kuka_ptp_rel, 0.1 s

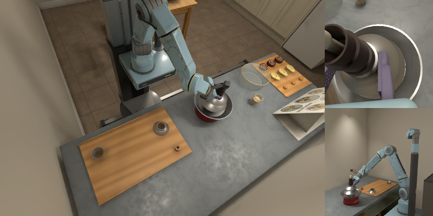R joints 20 28 29 113 62 41 47, 582 157 185, 35 74 -57, 90 -43 0, 66. Torso joints 531. Base. Camera 817 -353 831, -41 31 -86, 50 86 8

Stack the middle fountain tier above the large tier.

PTP_REL {A1 1.57, A2 -1.19, A3 -0.41, A4 0.74, A5 -0.91, A6 1.65, A7 -0.37}
